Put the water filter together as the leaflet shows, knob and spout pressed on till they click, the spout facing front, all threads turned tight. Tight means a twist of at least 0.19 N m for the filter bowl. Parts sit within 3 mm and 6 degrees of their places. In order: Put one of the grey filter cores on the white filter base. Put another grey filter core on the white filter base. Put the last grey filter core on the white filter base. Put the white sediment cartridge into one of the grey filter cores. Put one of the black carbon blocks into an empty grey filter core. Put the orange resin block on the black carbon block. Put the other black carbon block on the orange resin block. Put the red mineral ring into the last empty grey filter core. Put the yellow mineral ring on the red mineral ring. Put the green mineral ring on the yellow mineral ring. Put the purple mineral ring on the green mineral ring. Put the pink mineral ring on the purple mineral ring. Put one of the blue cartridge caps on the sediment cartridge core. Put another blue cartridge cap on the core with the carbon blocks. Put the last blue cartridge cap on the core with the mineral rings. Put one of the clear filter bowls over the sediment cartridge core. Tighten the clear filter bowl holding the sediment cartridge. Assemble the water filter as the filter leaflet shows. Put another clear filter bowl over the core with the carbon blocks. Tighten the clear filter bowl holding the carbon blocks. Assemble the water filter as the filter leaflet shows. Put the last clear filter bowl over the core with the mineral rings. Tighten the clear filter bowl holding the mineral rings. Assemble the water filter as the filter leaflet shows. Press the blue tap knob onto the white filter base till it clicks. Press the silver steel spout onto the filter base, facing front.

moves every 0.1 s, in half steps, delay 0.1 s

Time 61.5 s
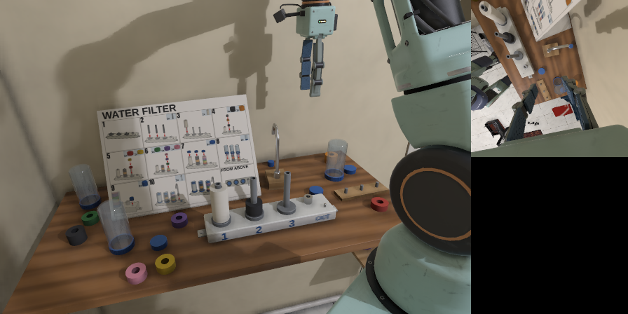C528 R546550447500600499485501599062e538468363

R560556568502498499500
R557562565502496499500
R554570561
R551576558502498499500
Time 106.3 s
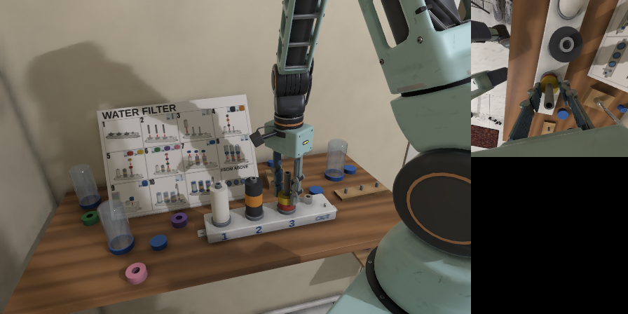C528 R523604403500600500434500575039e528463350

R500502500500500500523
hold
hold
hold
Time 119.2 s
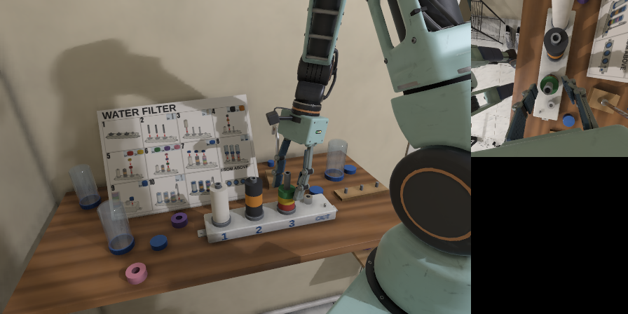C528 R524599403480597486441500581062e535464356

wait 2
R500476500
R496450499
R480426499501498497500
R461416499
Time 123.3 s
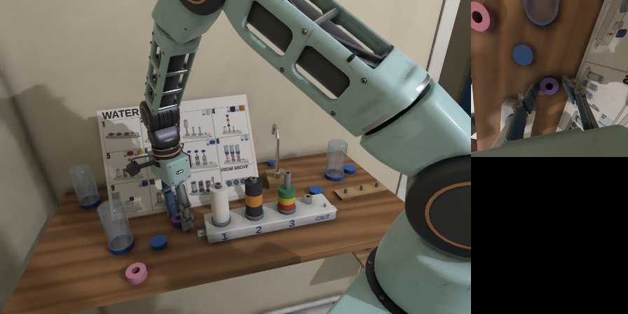C528 R454618402500600500434500575060e493488352

hold
hold
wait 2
R500500500500500500494
hold
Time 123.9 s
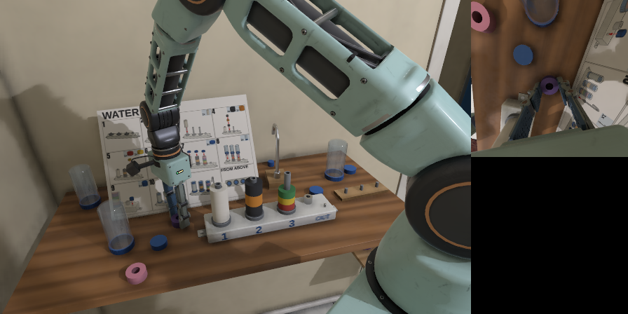C528 R454618402500600500434500575038e493488352

hold
hold
hold
R500480500
R506458504
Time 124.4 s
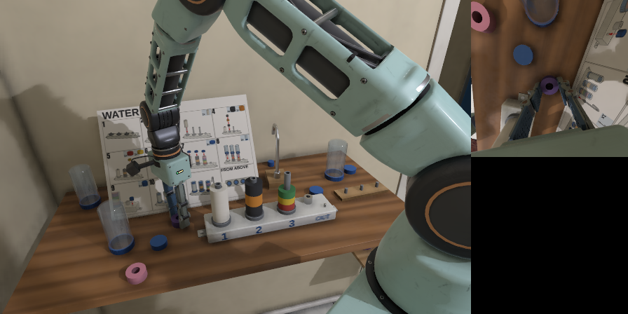C528 R454618402500600500434500575038e493488352

R522436515
R542428528
R554426534e543458495
R565432532e545460495
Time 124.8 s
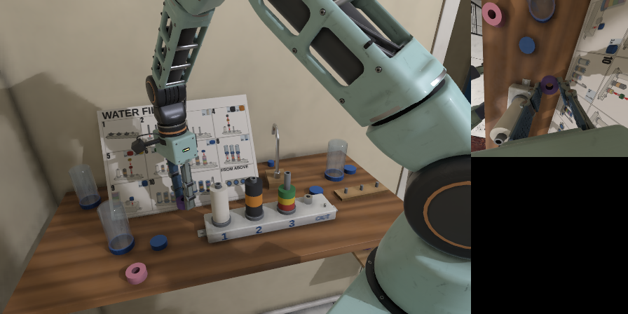C528 R462602407500600500434500575038e501478350

R571438528e547462496
R577442526e551462494
R581446520e552464490
R583448513
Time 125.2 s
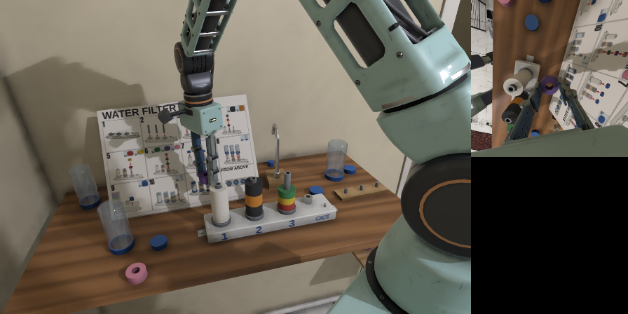C528 R478589412500600500434500575038e513469349

R587452505
R590458497
R591468489
R592476478
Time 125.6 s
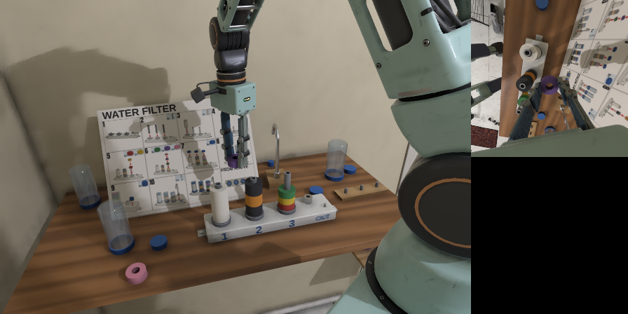C528 R495581412500600500434499575038e522463345

R589488468
R579498465
R557506469
R535508479
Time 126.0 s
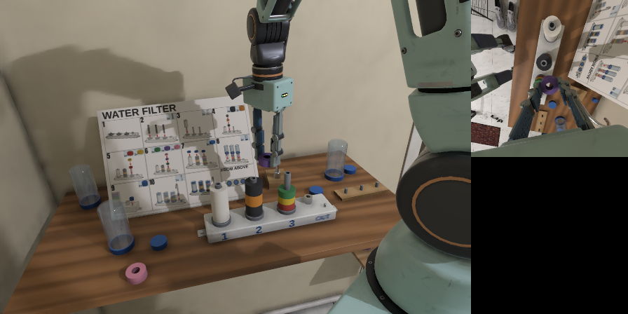C528 R514579405500600500434499575038e536457337

R516506490
hold
hold
hold
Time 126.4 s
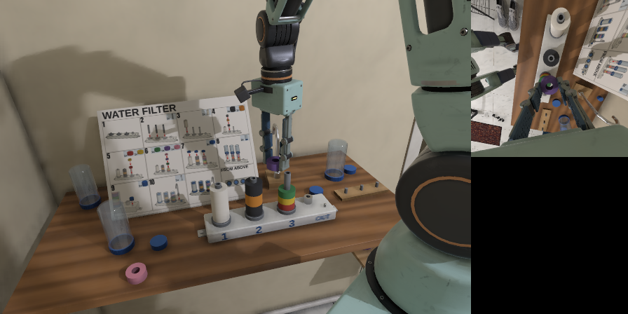C528 R516580404500600500434500575038e536456337

hold
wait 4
R522502496
R542506493
R538508495
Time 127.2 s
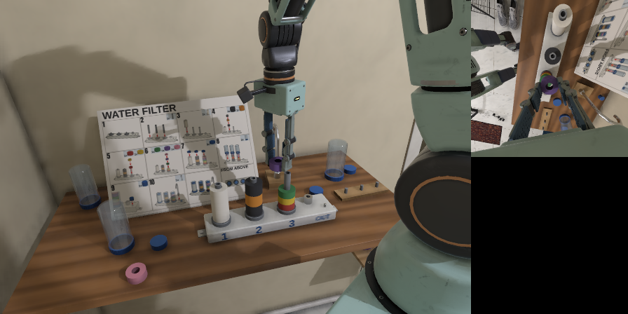C528 R521580403500600500434500575038e538456336

R521510499
R506514500
R502516499
R500514500
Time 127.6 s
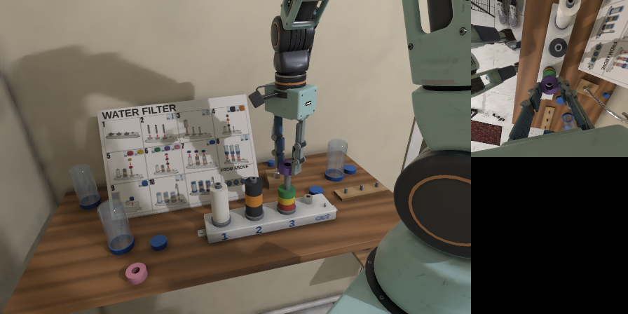C528 R523583403500600500434500575038e538456337

R500512500
hold
R500502500
hold
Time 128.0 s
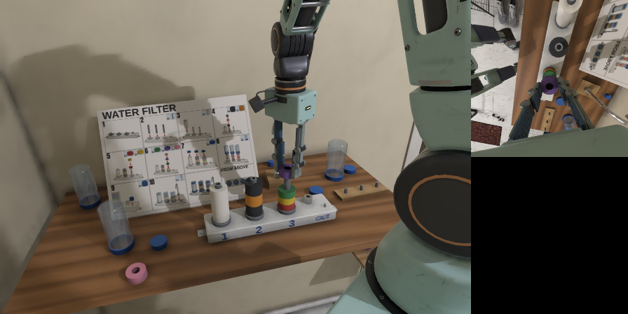C528 R523585403500600500434500575038e537457338

hold
R500514500
R500528500
R500538500
R500540500
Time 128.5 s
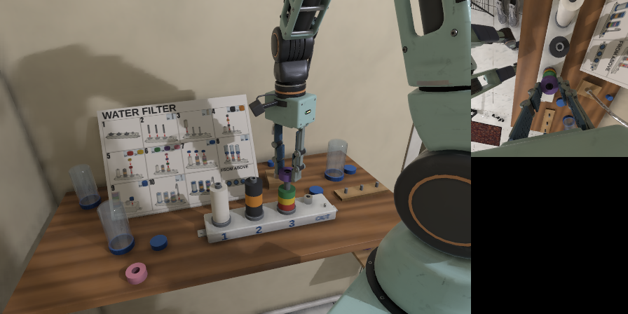C528 R523589403500600500434500575038e535458342

R500532500e481510517
R500520500
hold
hold
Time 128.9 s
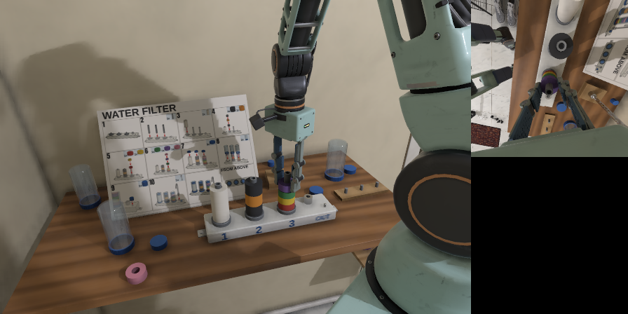C528 R523595403500600500434500575038e532460344

hold
R500502500500500500524
hold
hold
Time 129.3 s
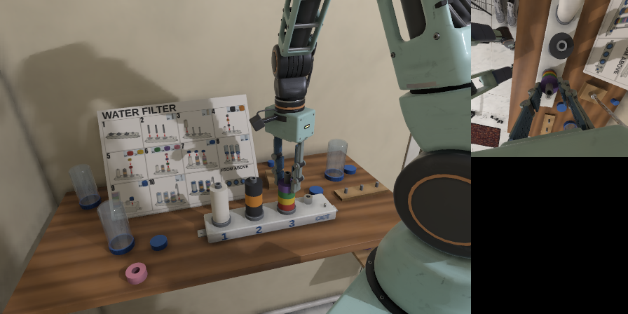C528 R523595403500600500434500575041e532460345

hold
hold
hold
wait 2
R500476500
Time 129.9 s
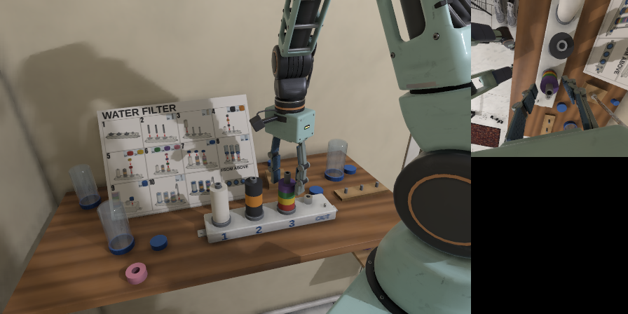C528 R523595403500600500434500575062e532460345

R495452498
R476432487
R453428476
R430444465
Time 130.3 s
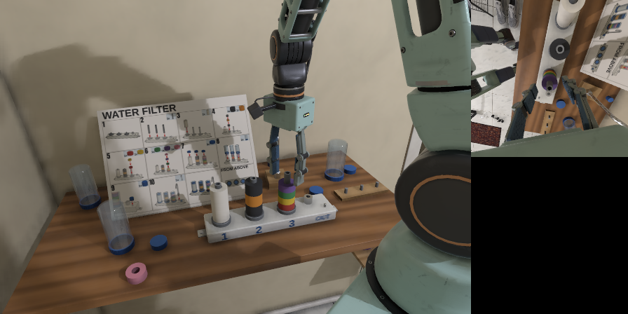C528 R521586402500600500434500575062e536457338

R412468455
R404490451
R404502451
R404510451
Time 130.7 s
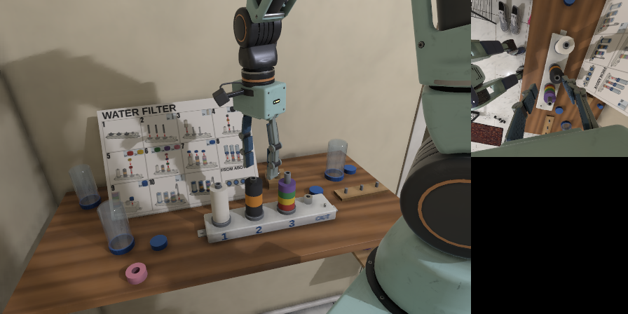C528 R501578392501600501434500575062e535455331

R405516453
R405520453
R407524453
R407526453e445518494
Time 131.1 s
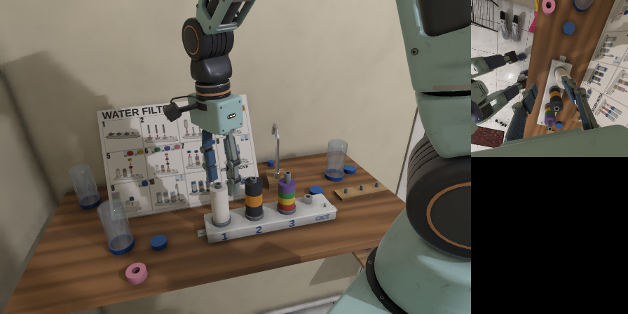C528 R480581381501600500434501575062e526458331

R409530452499500503500
R409534454
R412536455
R412540455
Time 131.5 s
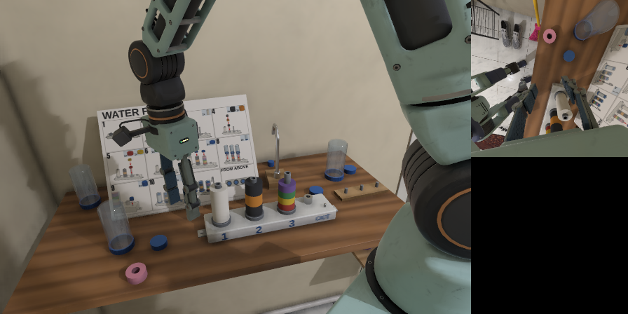C528 R461588371501600500434501575062e512463330

R412546457
R421554462
R433558467
R456550478
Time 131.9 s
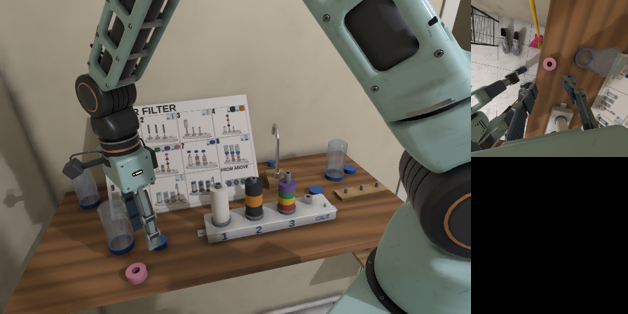C528 R444597363501600500434501575062e501470330

R479538488e473522495
R495518498
R500506500
hold
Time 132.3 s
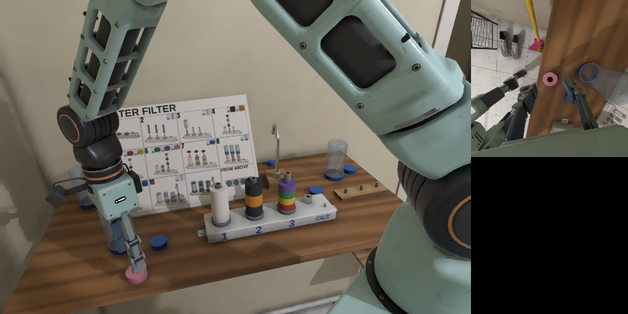C528 R438606360500600500434500575062e494476329

hold
hold
hold
hold
R500518500
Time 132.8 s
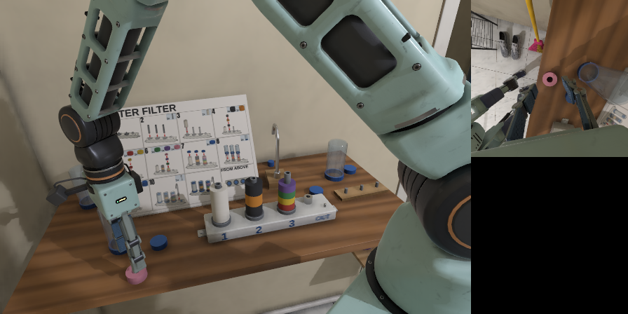C528 R438606360500600500434500575062e494476329

R499536503
R499546503
R500544500
R502536499
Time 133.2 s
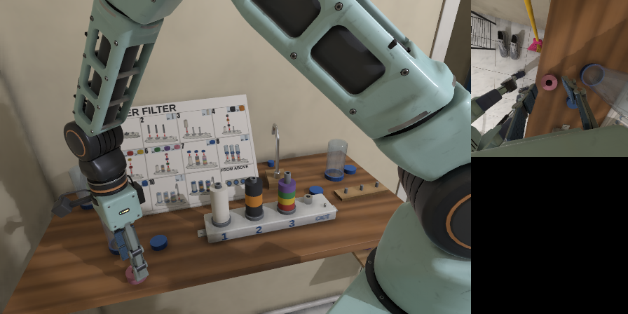C528 R438615360500600500434500575062e490480331

R500526500
R500512500
hold
hold
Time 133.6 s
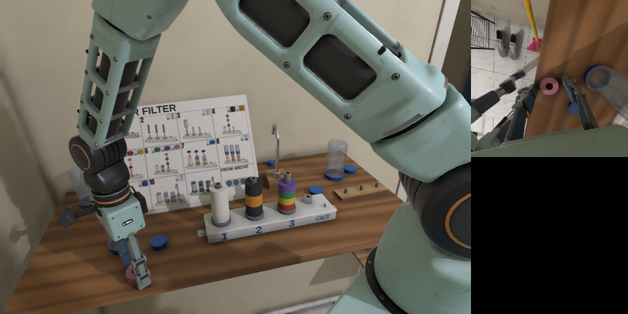C528 R438618360500600500434500575062e489482332

R500500500500500500472
hold
hold
hold
hold
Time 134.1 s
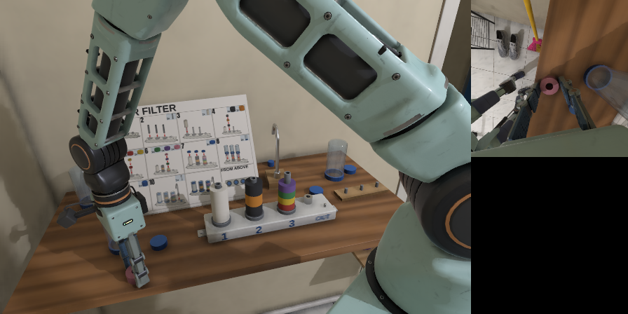C528 R438618360500600500434500575040e489482332

hold
hold
R500500500500500500493
R500500500500500500504
hold
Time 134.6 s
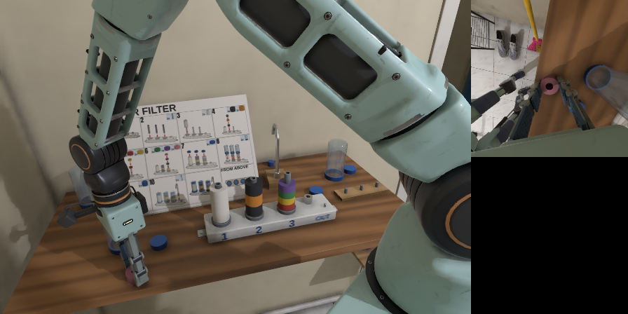C528 R438618360500600500434500575039e489482332

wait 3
R505478502
R513456508
R538440518
R562432531
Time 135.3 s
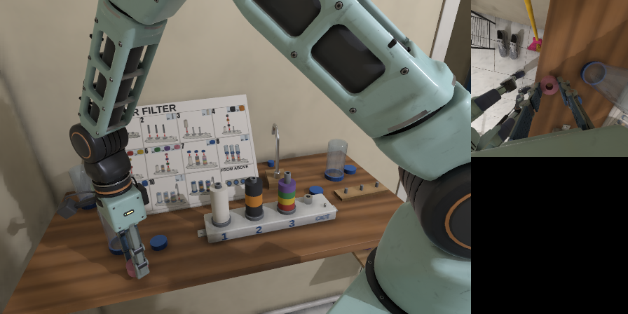C528 R442610362500600500434500575039e495476331

R575430539
R578434540
R578440540e564458496
R580442539
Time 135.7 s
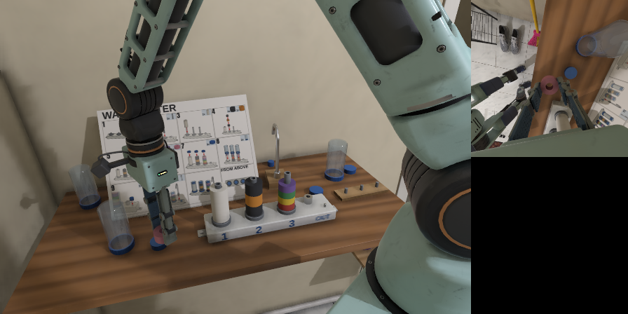C528 R456597369499600500434499575039e507467333

R582444541
R584446544
R586450544
R586456546
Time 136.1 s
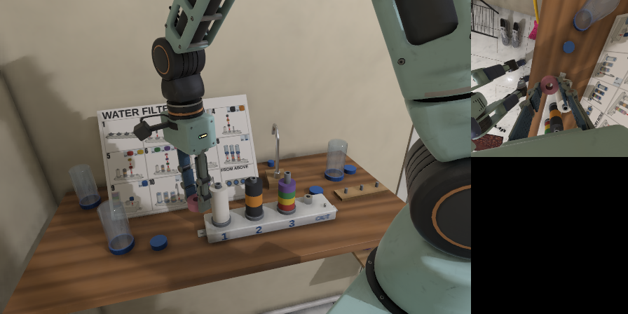C528 R477584380499600500434500575039e525458331

R589460547
R591466546
R593476547
R595488547
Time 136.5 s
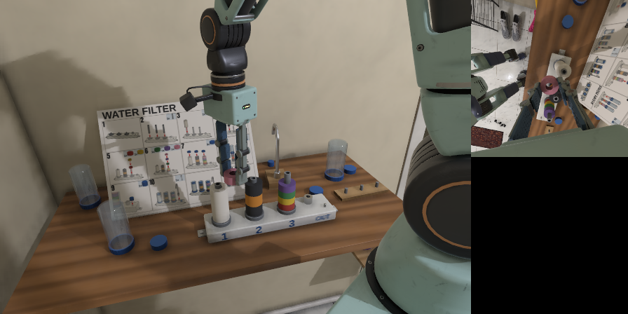C528 R497576390499600500434500575039e536455330

R591502548
R586514544
R563518533
R541516519
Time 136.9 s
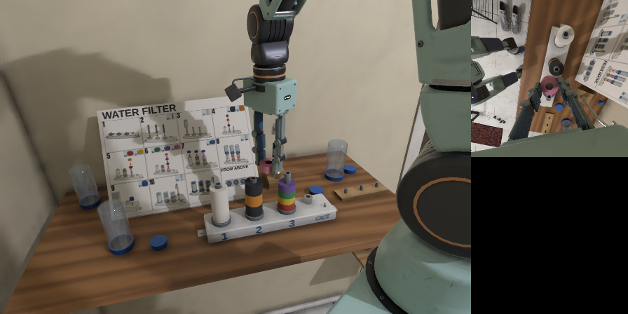C528 R514578398499600499434500575039e539455332

R518510508
hold
hold
hold
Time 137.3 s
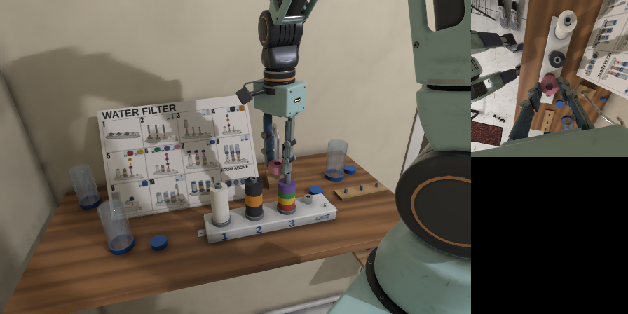C528 R517579400500600500434500575039e539455334

hold
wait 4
R520504510
R538508518
R535510515
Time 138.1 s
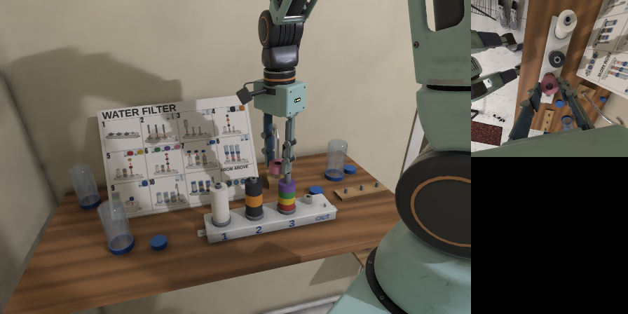C528 R518580401500600500434500575039e539455335

R518510508
R506512504
R503514501
R500514500
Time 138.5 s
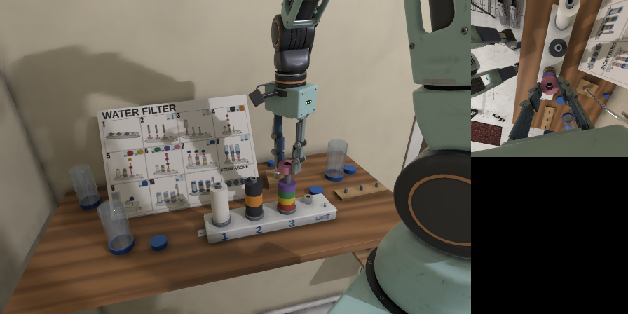C528 R523583403500600500434500575039e538456338

R500512500
R500508500
hold
hold
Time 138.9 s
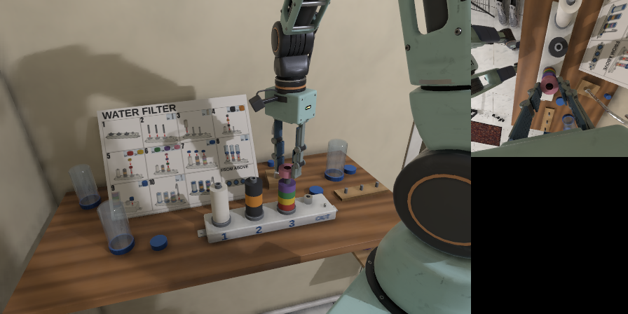C528 R523585403500600500434500575039e538457339

hold
R500514500e487504505
R500526500
R500528500
R500520500
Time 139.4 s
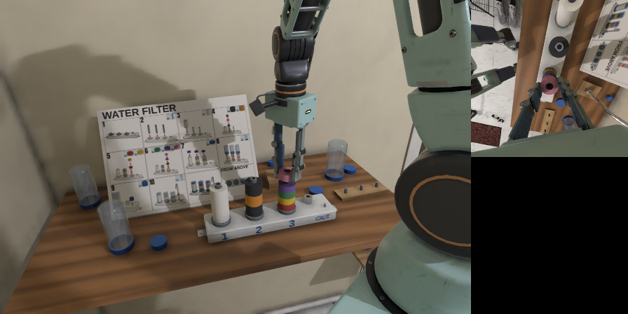C528 R523588403500600500434500575039e535458340

R500510500
hold
hold
R500502500500500500521
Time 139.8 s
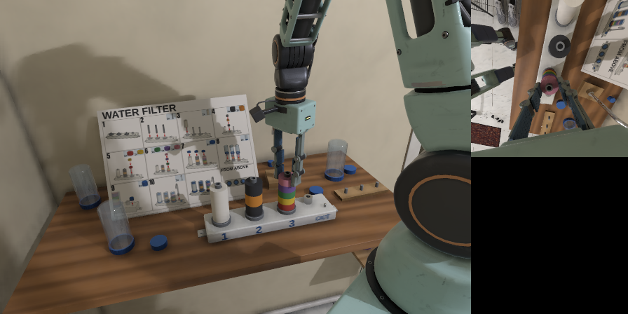C528 R523590403500600500434500575039e534458342

hold
hold
hold
hold
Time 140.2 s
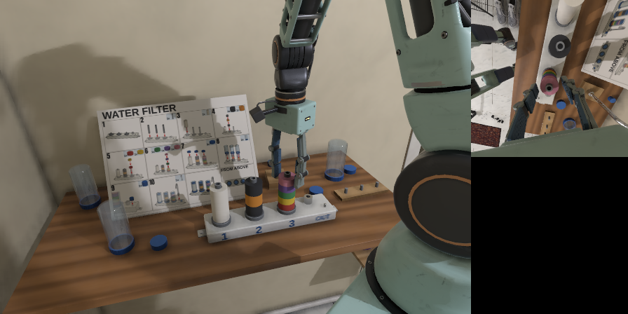C528 R523590403500600500434500575061e534458342

hold
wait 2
R497478499
R489460498
R458456489
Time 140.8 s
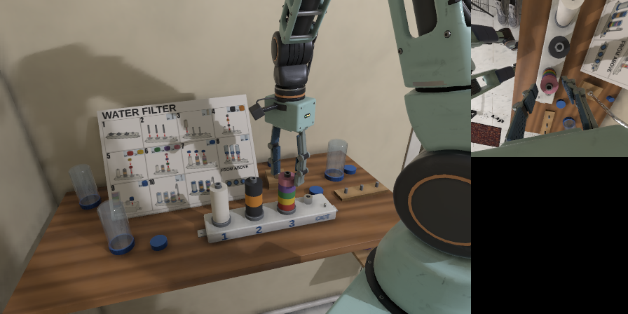C528 R522586403500600500434500575060e536457339

R425464480
R407478476
R401490474500500500500
R400500474
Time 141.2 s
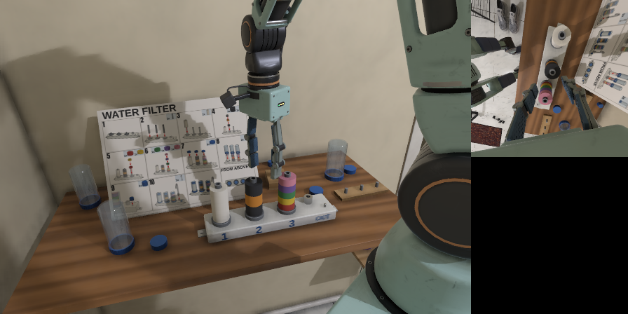C528 R504581398500600500434500575060e533457335

R400506474
R400510474
R401512474
R401516474e447520500
